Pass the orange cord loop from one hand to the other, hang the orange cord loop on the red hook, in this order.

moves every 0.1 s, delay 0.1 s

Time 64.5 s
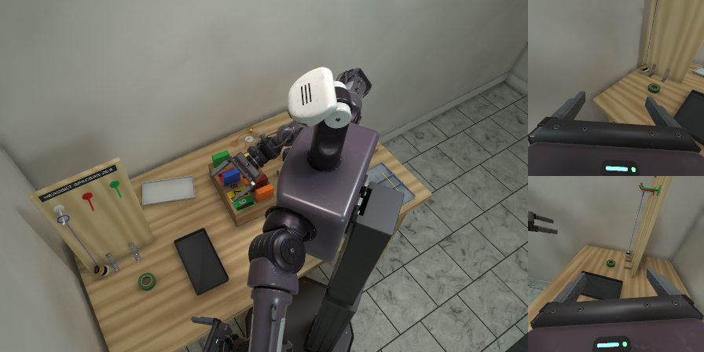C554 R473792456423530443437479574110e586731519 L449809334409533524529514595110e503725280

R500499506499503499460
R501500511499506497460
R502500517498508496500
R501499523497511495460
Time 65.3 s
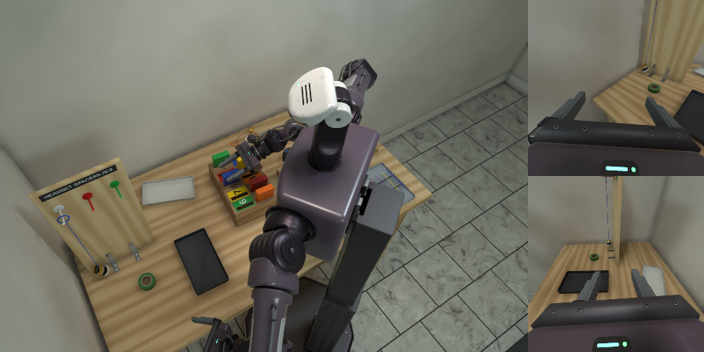C554 R473792477414540468463493593055e590720521 L449809334409533524529514595110e503725280

R501500553494525488500
R501500557494528487500
R501500560494528487500
R501500561494528486500
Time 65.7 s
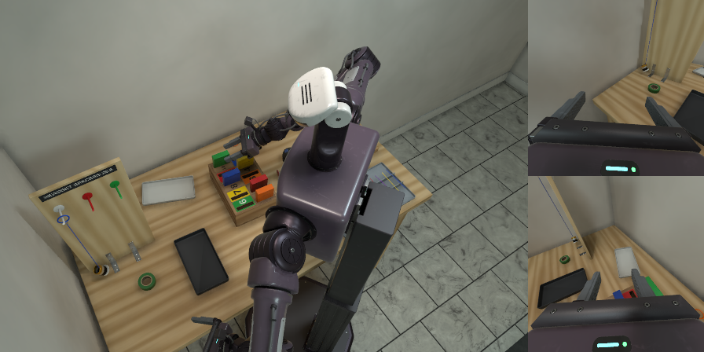C554 R473793502416555498502506600055e590710523 L449809334409533523529514595110e503725280

R502501561494529486500
R503505561494529486500
R503510560494529486500
R503519559494528487500
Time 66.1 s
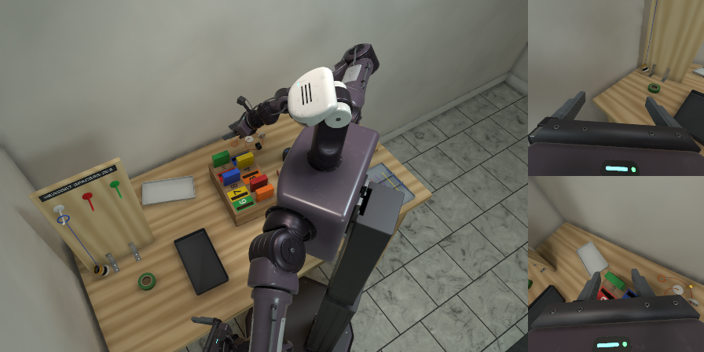C554 R474795529435572525546511588055e588712523 L449809334409533523529514595110e503725280

R503529556495527487500
R503540549495524488500
R502549542495521490500
R502555535496518491500
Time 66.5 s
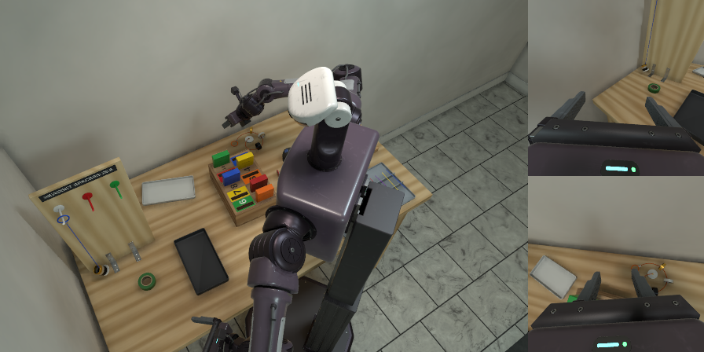C554 R476812552461584538577506564055e577734521 L449809334409533523529514595110e503725280

R502556529497515492500
R502555522498512494500
R502552517498509496500
R502543511499506497500
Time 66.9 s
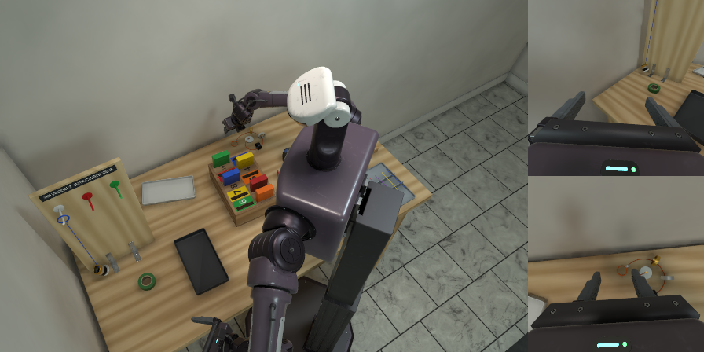C554 R476836564477589540588501547055e562747515 L449809334409533523529514595110e503725280

R501534506500503498500
R500523502
R500513500
R501505499
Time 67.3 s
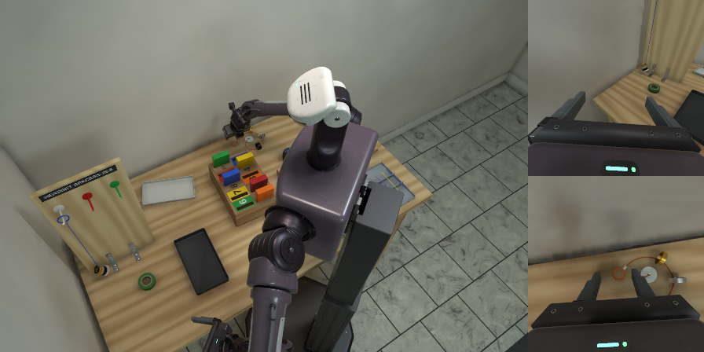C554 R476847566480589541589499545055e555751512 L449809334409533523529514595110e503725280

hold
R501500499
hold
hold
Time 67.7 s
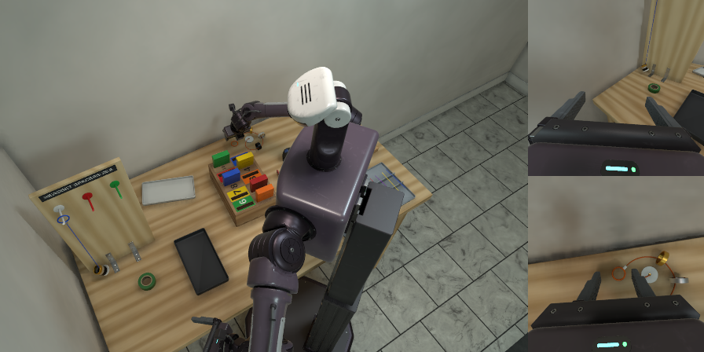C554 R476848565480589541589499545055e555751512 L449809334409533523529514595110e503725280

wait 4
R502501499
R503504498500501500500
R504509498500502501500
R504512499500502501500
